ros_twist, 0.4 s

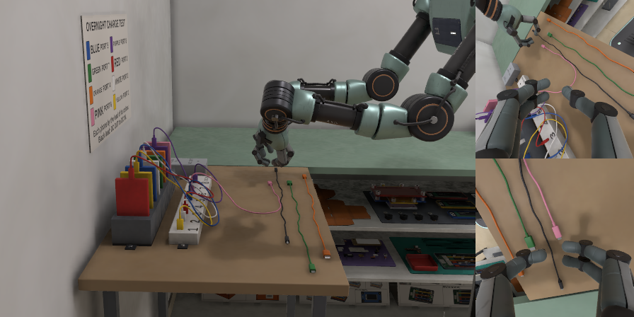R 555 -203 920, 0 0 -100, 99 -15 0, 20, tips 0 -20 130, 12 18 131, -12 18 130. L 561 113 1041, 6 -71 -71, -59 55 -60, 18, tips 0 20 144, 12 -15 146, -12 -16 146. Base. Camera 555 1409 1398, 7 -96 -27, -100 -7 1

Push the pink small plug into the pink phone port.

right_twist: {linear: {x: 0.017, y: 0.006, z: -0.023}, angular: {x: 0.00, y: 0.01, z: 0.03}}
right_gripper: {position: 0.019}
right_thumb: {thumb_x: 0.000, thumb_y: 0.003, thumb_z: -0.001}
right_index: {index_x: 0.000, index_y: 0.003, index_z: 0.000}
right_middle: {middle_x: 0.000, middle_y: 0.003, middle_z: 0.000}
left_twist: {linear: {x: 0.031, y: -0.001, z: 0.011}, angular: {x: -0.02, y: 0.00, z: -0.03}}
left_gripper: {position: 0.019}
left_thumb: {thumb_x: 0.000, thumb_y: 0.011, thumb_z: 0.007}
left_index: {index_x: 0.000, index_y: -0.016, index_z: 0.005}
left_middle: {middle_x: 0.000, middle_y: -0.016, middle_z: 0.006}
cmd_vel: {linear: {x: 0.000, y: 0.000}, angular: {z: 0.000}}
